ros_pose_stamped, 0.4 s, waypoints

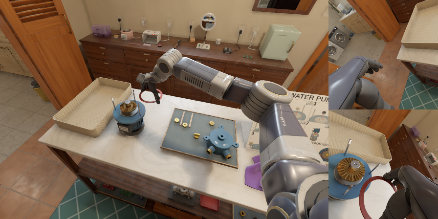R 647 -50 211, 1 2 -100, 90 44 2, 96, tips 14 -17 120, 21 104 125, 4 104 125, -12 100 121, -28 100 105. L 379 442 317, 0 0 -100, -94 -35 -1, 96, tips 15 12 123, 21 -106 124, 4 -106 125, -13 -107 122, -28 -104 102. Base. Head -12 45. Camera 97 1 655, 70 -15 -70, -21 -98 1
right_pose: {position: {x: 0.6471, y: -0.0499, z: 0.2115}, orientation: {x: 0.528, y: 0.849, z: 0.009, w: 0.001}}
right_gripper: {position: 0.0960}
right_thumb: {thumb_x: 0.0136, thumb_y: -0.0170, thumb_z: 0.1200}
right_index: {index_x: 0.0210, index_y: 0.1044, index_z: 0.1246}
right_middle: {middle_x: 0.0042, middle_y: 0.1038, middle_z: 0.1252}
right_ring: {ring_x: -0.0120, ring_y: 0.0996, ring_z: 0.1214}
right_little: {little_x: -0.0281, little_y: 0.0996, little_z: 0.1047}
left_pose: {position: {x: 0.3791, y: 0.4420, z: 0.3171}, orientation: {x: -0.821, y: 0.571, z: -0.001, w: 0.003}}
left_gripper: {position: 0.0960}
left_thumb: {thumb_x: 0.0150, thumb_y: 0.0120, thumb_z: 0.1231}
left_index: {index_x: 0.0211, index_y: -0.1057, index_z: 0.1242}
left_middle: {middle_x: 0.0040, middle_y: -0.1062, middle_z: 0.1253}
left_ring: {ring_x: -0.0125, ring_y: -0.1069, ring_z: 0.1215}
left_little: {little_x: -0.0281, little_y: -0.1044, little_z: 0.1022}
base: {forward: 0.0000, left: 0.0000, turn_left: 0.000}
head: {pan: -0.207, tilt: 0.787}

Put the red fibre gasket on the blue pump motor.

right_pose: {position: {x: 0.6520, y: 0.0332, z: 0.2613}, orientation: {x: 0.589, y: 0.808, z: 0.012, w: 0.001}}
right_gripper: {position: 0.0912}
right_thumb: {thumb_x: 0.0146, thumb_y: -0.0141, thumb_z: 0.1212}
right_index: {index_x: 0.0211, index_y: 0.1046, index_z: 0.1242}
right_middle: {middle_x: 0.0042, middle_y: 0.1028, middle_z: 0.1253}
right_ring: {ring_x: -0.0121, ring_y: 0.1000, ring_z: 0.1212}
right_little: {little_x: -0.0281, little_y: 0.0994, little_z: 0.1048}
left_pose: {position: {x: 0.3791, y: 0.4420, z: 0.3170}, orientation: {x: -0.821, y: 0.571, z: -0.001, w: 0.002}}
base: {forward: 0.0000, left: 0.0001, turn_left: 0.000}
